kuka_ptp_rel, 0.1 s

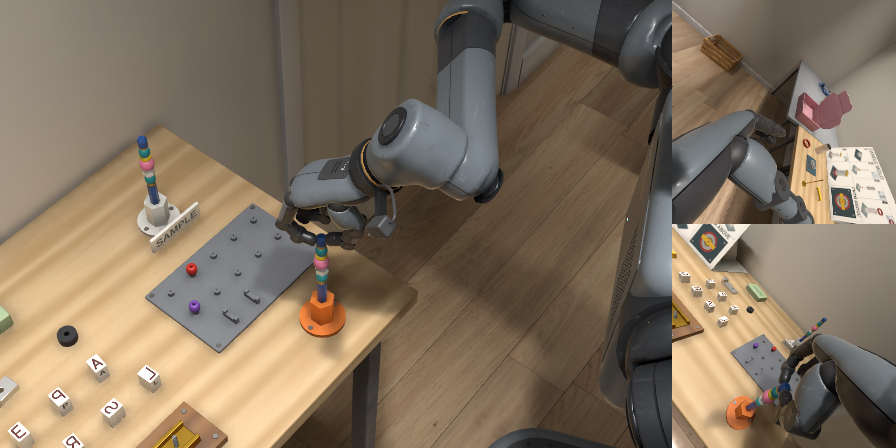R joints 75 44 -69 132 49 -102 104, 467 17 155, 0 1 -100, 99 -11 0, 1, tips 16 33 107, 25 56 108, 6 45 64, -14 43 57. L joints -34 28 98 137 -97 88 -85, 245 505 343, 95 -18 -27, -7 -92 39, 96, tips 17 13 122, 29 -106 123, 6 -107 125, -18 -107 121. Torso joints 530. Base. Camera 227 724 1099, 19 -60 -77, -95 -30 0

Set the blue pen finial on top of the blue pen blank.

R: PTP_REL {A1 4.19, A2 -2.09, A3 -2.06, A4 -2.76, A5 6.50, A6 -3.05, A7 10.85}
R: GRIP(0.0)
L: PTP_REL {A1 0.04, A2 -0.10, A3 -0.05, A4 0.04, A5 -0.05, A6 -0.01, A7 -0.06}
